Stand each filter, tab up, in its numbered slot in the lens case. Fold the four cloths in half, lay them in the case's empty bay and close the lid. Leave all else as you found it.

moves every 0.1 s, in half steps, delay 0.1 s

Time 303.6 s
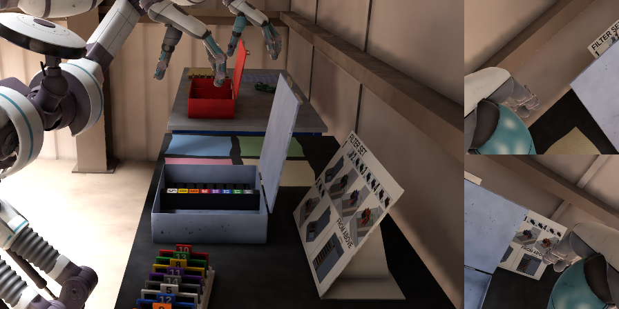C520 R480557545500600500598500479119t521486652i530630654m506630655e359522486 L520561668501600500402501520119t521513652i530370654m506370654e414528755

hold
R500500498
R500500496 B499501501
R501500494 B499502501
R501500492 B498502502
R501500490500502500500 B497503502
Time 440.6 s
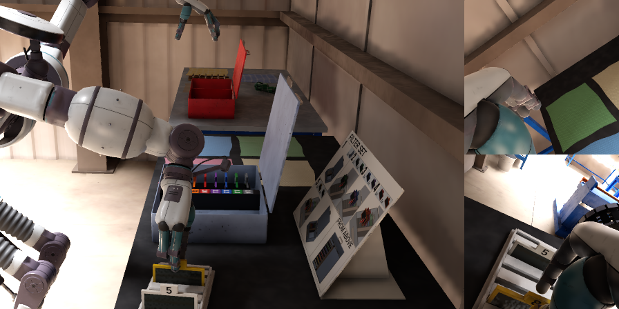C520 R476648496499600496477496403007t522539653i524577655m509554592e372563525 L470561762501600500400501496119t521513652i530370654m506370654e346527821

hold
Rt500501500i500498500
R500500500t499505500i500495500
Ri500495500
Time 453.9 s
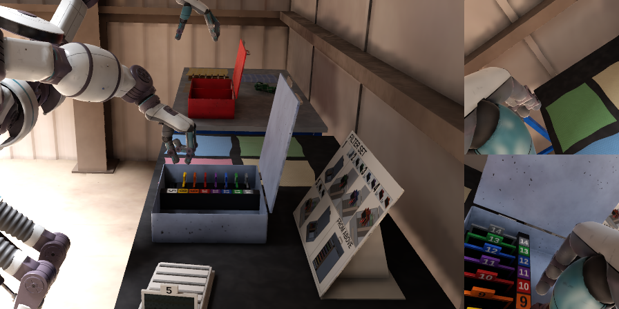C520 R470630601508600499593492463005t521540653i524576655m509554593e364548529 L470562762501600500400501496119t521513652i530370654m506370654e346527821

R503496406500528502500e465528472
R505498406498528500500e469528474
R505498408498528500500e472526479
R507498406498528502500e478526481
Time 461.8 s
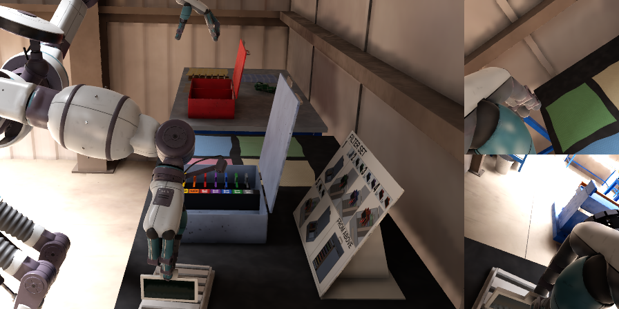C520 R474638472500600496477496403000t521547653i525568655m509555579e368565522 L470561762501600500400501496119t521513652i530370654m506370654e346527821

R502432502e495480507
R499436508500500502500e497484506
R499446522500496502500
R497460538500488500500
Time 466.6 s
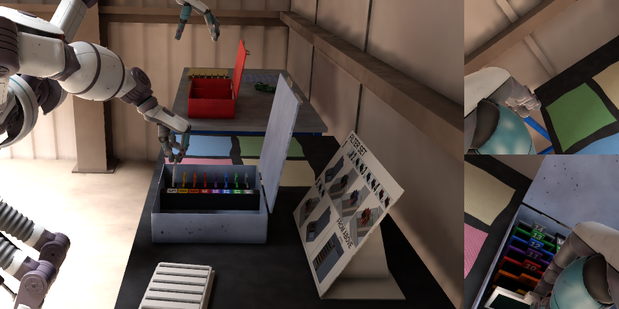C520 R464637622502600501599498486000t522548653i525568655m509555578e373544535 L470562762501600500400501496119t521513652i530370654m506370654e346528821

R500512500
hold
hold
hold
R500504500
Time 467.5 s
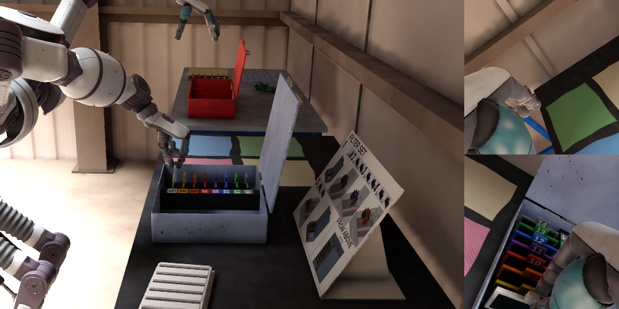C520 R464641622502600501599498487000t522548653i525568655m509555578e375546535 L470561762501600500400501496119t521513652i530370654m506370654e346528821

R498512500500500498500
R500512500
R500510500
R500510500
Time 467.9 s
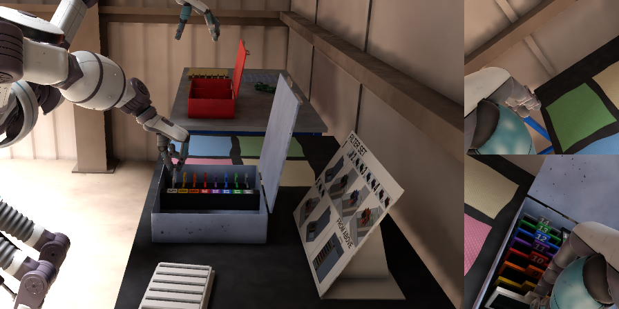C520 R464644622503600501599497487000t522548653i525568655m509555578e375547535 L470561762501600500400501496119t521513652i530370654m506370654e346528821

R500510500
R500510500
R500510500
R500510500
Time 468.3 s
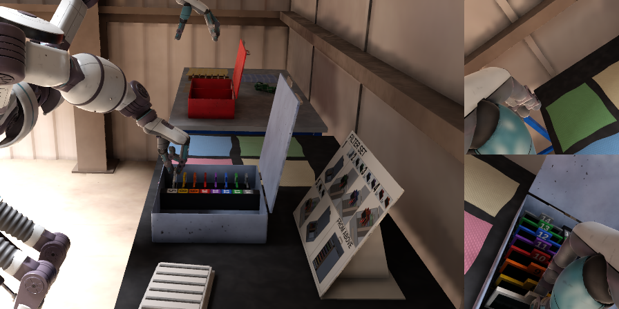C520 R464646622503600501599497487000t522548653i525568655m509555578e376548535 L470561762501600500400501496119t521513652i530370654m506370654e346528821

R500510500
R500510500
R500510500
R500510500
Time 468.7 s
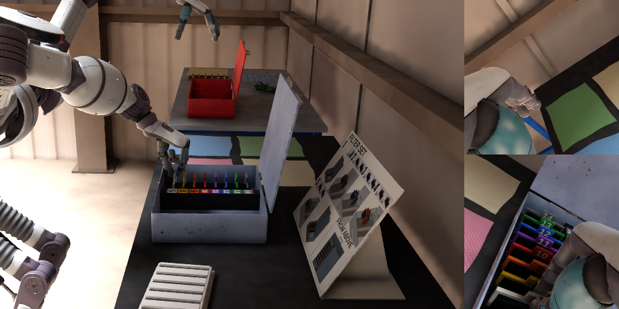C520 R464648622503600501599497487000t522548653i525568655m509555578e377548535 L470561762501600500400501496119t521513652i530370654m506370654e346528821

R500510500
R500512500
R500510500
R500500500
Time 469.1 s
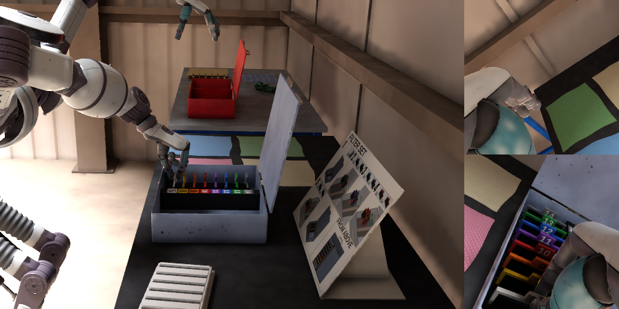C520 R464650622503600501599497487000t521548653i525568655m509555578e378549535 L470561762501600500400501496119t521513652i530370654m506370654e346528821

hold
hold
R500500500
hold
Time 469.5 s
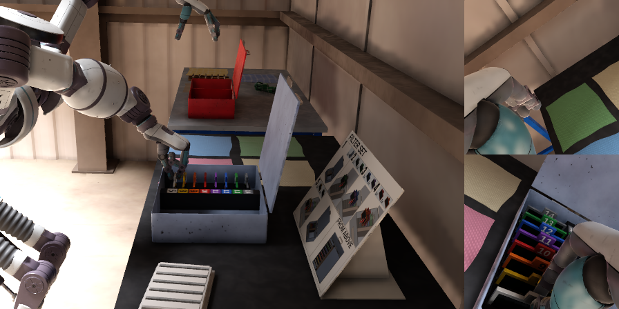C520 R464650622503600501599497487000t522548653i525568655m509555578e378549535 L470562762501600500400501496119t521513652i530370654m506370654e346528821

hold
Rt503512496i502488496
Rt501504499i501496499
Rt500499500i500501500
hold
Rt500499500
Ri500501500
Rt500498500i499502500
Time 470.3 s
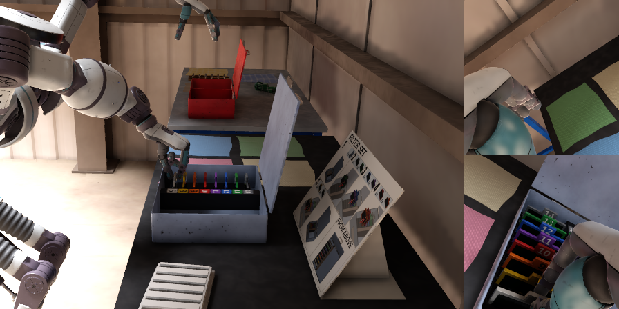C520 R464650622503600501599497487000t521545653i525570655m509555578e378549535 L470561762501600500400501496119t521513652i530370654m506370654e346528821

Rt500497500i499503500
hold
Rt501500500m500500502
hold
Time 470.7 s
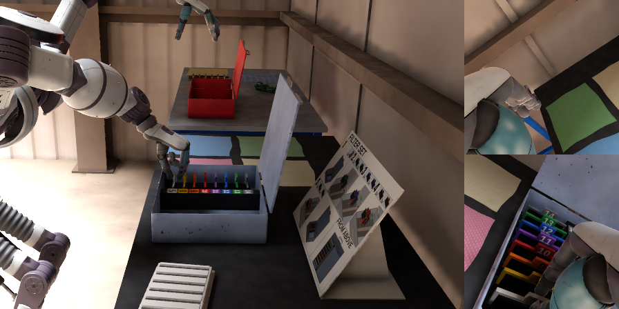C520 R464650622503600501599497487001t521543653i524573655m509555579e378549535 L470561762501600500400501496119t521513652i530370654m506370654e346528821

Rt500501500m500500502
Rm500500502
hold
Rm500499502
Rt500499500m500501504
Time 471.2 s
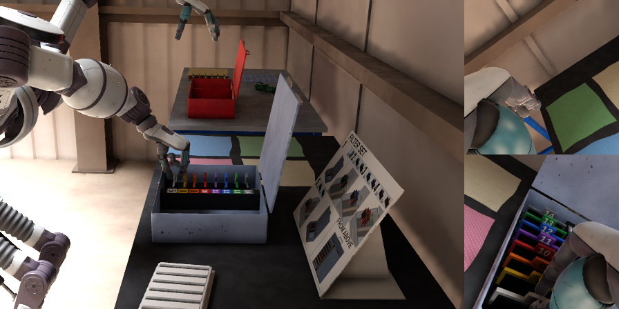C520 R464650622503600501599497487000t521544653i524573655m509555582e378549535 L470561762501600500400501496119t521513652i530370654m506370654e346528821

R500494500m500502505
R500486500m500501505
R500482500m500499506
R500482500
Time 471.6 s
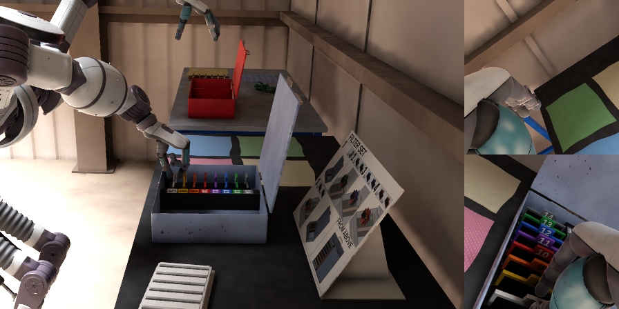C520 R464648622503600501599497487001t521543653i524573655m509556588e377548535 L470561762501600500400501496119t521513652i530370654m506370654e346528821

R500482500m500499504
R500482500
R500484500
R500484500
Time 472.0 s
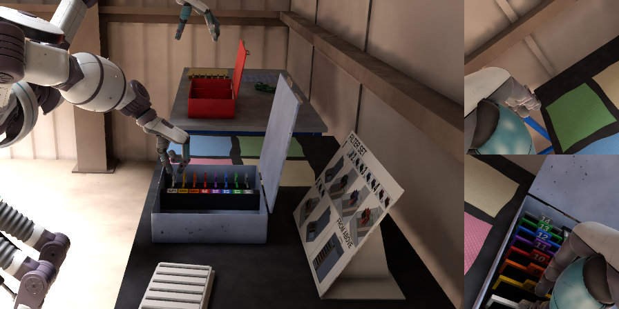C520 R464644622503600501599497487001t521543653i524573655m509555593e375547535 L470561762501600500400501496119t521513652i530370654m506370654e346528821

R502480500
R500476500
R500468500
R500458500
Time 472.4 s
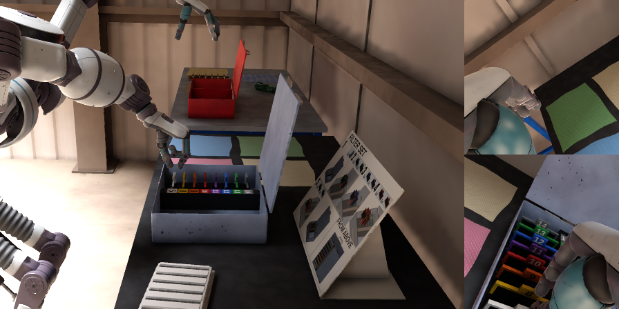C520 R464639622503600501599497487001t521543653i524573655m509555593e373545535 L470562762501600500400501496119t521513652i530370654m506370654e346528821

R500452500
R500452500
R500460500
R502470500
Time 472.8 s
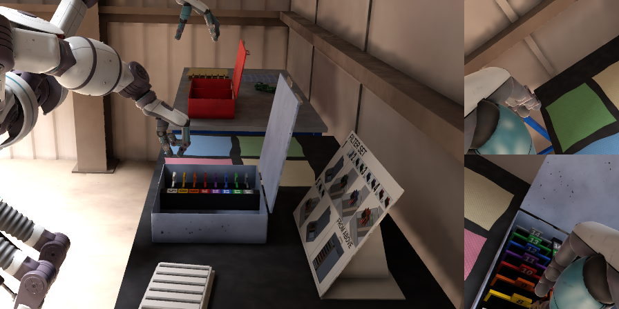C520 R464629622503600501599497487001t521543653i524573655m509555593e369541535 L470561762501600500400501496119t521513652i530370654m506370654e346528821

R502484500
hold
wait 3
L498500504
L497500508
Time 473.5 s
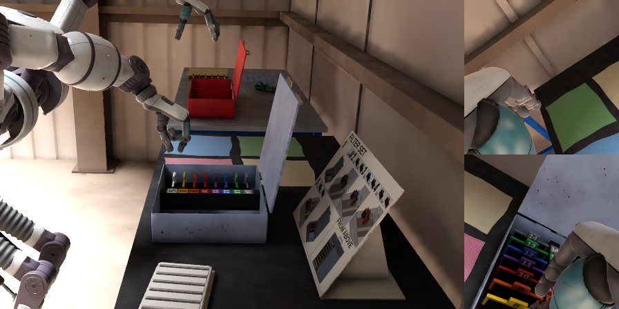C520 R464627622503600501599497487001t521543653i524573655m509555593e368541535 L470561762501600500400501496119t521513652i530370654m506370654e346528821

L494498513
L492498517e485504506
L489498521500500498500e479504508
L487498525e476506511
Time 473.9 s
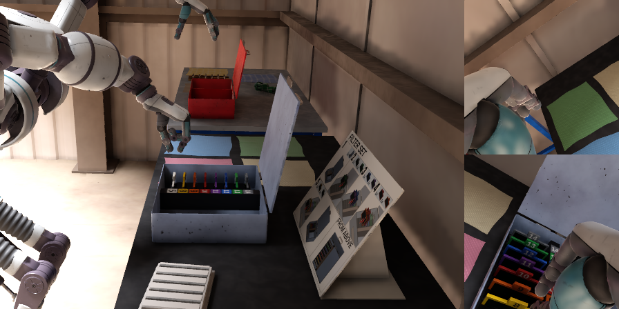C520 R464627622503600501599497487001t521543653i524573655m509555593e368541535 L468561765501600500400501496119t521513652i530370654m506370654e343529822

L484498528498500498500e474508513
L484498532e472510515
L482500534498502500500e472514515
L480500536498502498500e470516516
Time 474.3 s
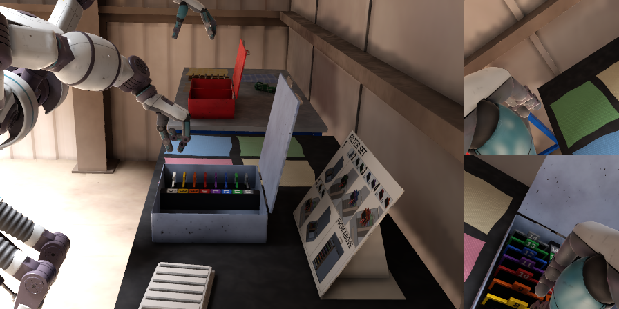C520 R464627622503600501599497487001t521543653i524573655m509555593e368541535 L466561770503600500400503496119t521513652i530370654m506370654e339530825

L477502540498502498500e466518518
L477502542498502498500e465520520
L475506541498502498500e465524520
R500500500 L475508541498502498500e463524520
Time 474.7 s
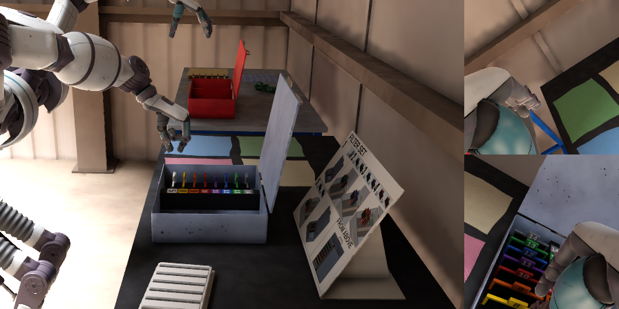C520 R464627622503600501599497487001t521543653i524573655m509555593e368541535 L461561778504600498400504498119t521513652i530370654m506370654e332534829

L473510543496504498500e463528522
L471510543496504498500e463532524
L471514541496506498500e463536524
L471518539496506498500e465538522
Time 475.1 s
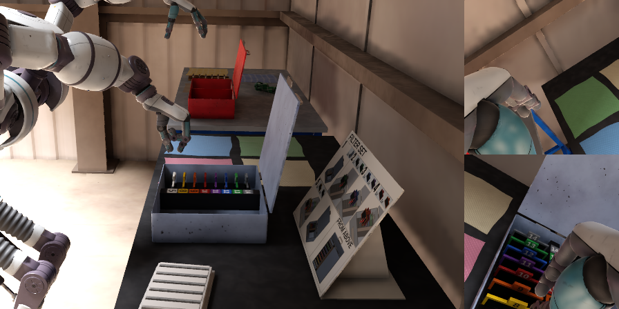C520 R464627621503600501599497487001t521543653i524573655m509555593e368541535 L456563787506600496400506500119t521513652i530370654m506370654e324541834

L474520535494506497500e467542522
L474522533494508497500e469544522
R500500500 L474524529494510497500e471546523
L477528525495510495500e473552523
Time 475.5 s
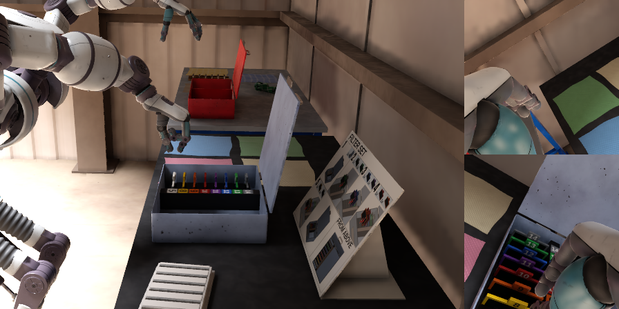C520 R464627622503600501599497487001t521543653i524573655m509555593e368541535 L449568796509599491401509506119t521513652i530370654m506370654e315552840

L479530522495512495500e477554521
L482530516495512495500e481554520
L485532510495514495500e485554520
L487534505495516495500e489558521
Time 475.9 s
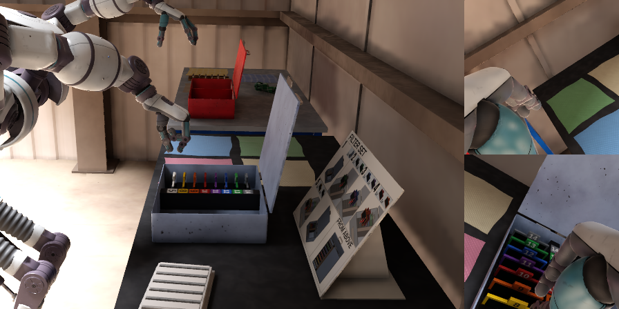C520 R464627622503600501599497487001t521543653i524573655m509555593e368541535 L445574800512598486402514513119t521513652i530370654m506370654e311565845

L490536499493516495500e496560520
L493536495493516495500e502564518
L497538490493518495500e510564517
L502540486493518495500e520568517
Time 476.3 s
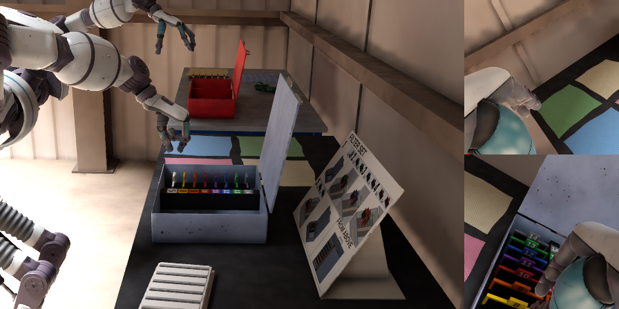C520 R464627622503600501599497487001t521543653i524573655m509555593e368541535 L443580799514597480404518523119t521513652i530370654m506370654e310575848

L508542481492518497500e528568516
L513542477492520497500e537572515
L518544472492522497500e547570512
L522542466494522499500e557570509
